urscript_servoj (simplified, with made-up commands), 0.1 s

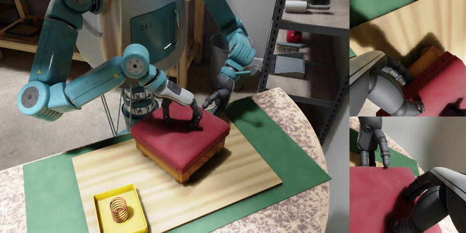R joints 37 46 -30 130 50 -81 16, 445 -178 898, 1 0 -100, 80 60 1, 52, tips 15 13 125, 21 81 126, 4 80 125. L joints 40 20 -48 101 65 -68 142, 445 -67 857, 3 -100 -9, 1 -9 100, 47, tips 15 -16 124, 21 -78 125, 4 -78 125. Torso joints 264. Base. Camera 892 -621 1475, -54 51 -67, 69 72 -1
right: servoj([0.6376, 0.8023, -0.5302, 2.2643, 0.8727, -1.4074, 0.2816])
right: rq_move(116)
right: set_thumb([0.015, 0.013, 0.125])
right: set_index([0.021, 0.081, 0.126])
right: set_middle([0.004, 0.080, 0.125])
left: servoj([0.6993, 0.3408, -0.8409, 1.7707, 1.1374, -1.1814, 2.4826])
left: rq_move(130)
left: set_thumb([0.015, -0.016, 0.124])
left: set_index([0.021, -0.078, 0.125])
left: set_middle([0.004, -0.078, 0.125])
set_torso([0.264])
set_base([0.000, 0.000, 0.0000])

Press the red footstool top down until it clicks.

right: servoj([0.6999, 0.8273, -0.4889, 2.2996, 0.9620, -1.4871, 0.3074])
right: rq_move(94)
right: set_thumb([0.015, 0.009, 0.125])
right: set_index([0.021, 0.088, 0.126])
right: set_middle([0.004, 0.087, 0.126])
left: servoj([0.7031, 0.3376, -0.8413, 1.7749, 1.1347, -1.1861, 2.4905])
set_base([0.000, 0.000, 0.0001])
